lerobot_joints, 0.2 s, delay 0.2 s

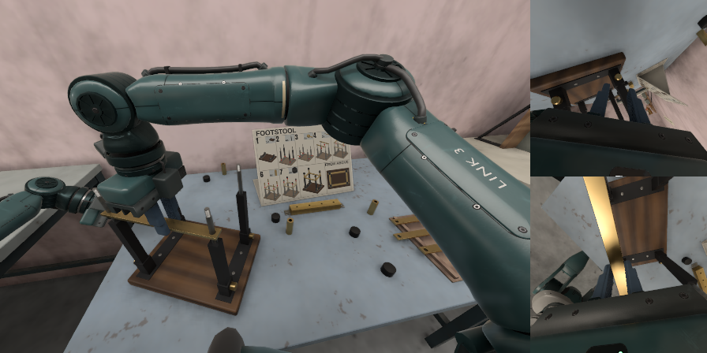R joints 114 -6 -93 80 114 -89 19, 372 121 247, 0 0 -100, 92 -40 0, 21. L joints 64 50 -62 58 127 -80 50, 562 282 106, 8 -81 -57, 75 -33 57, 31. Torso joints 276. Base. Head -10 34. Camera 117 -15 502, 82 -14 -56, -17 -98 0
{"right_j1.pos": 113.7, "right_j2.pos": -6.0, "right_j3.pos": -92.8, "right_j4.pos": 80.4, "right_j5.pos": 114.2, "right_j6.pos": -88.9, "right_j7.pos": 18.9, "right_grip.pos": 19, "left_j1.pos": 63.5, "left_j2.pos": 50.2, "left_j3.pos": -61.5, "left_j4.pos": 58.5, "left_j5.pos": 126.8, "left_j6.pos": -80.1, "left_j7.pos": 49.7, "left_grip.pos": 28, "t1.pos": 275.6, "forward.pos": 0.0, "left.pos": 0.0, "turn_left.pos": 0.0, "pan.pos": -10.0, "tilt.pos": 34.0}

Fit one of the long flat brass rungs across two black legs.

{"right_j1.pos": 112.0, "right_j2.pos": -5.9, "right_j3.pos": -94.6, "right_j4.pos": 82.0, "right_j5.pos": 112.7, "right_j6.pos": -86.6, "right_j7.pos": 19.6, "right_grip.pos": 0, "left_j1.pos": 63.5, "left_j2.pos": 50.2, "left_j3.pos": -61.5, "left_j4.pos": 58.5, "left_j5.pos": 126.8, "left_j6.pos": -80.1, "left_j7.pos": 49.8, "left_grip.pos": 28, "t1.pos": 275.2, "forward.pos": 0.0, "left.pos": 0.0, "turn_left.pos": 0.0, "pan.pos": -9.9, "tilt.pos": 34.1}
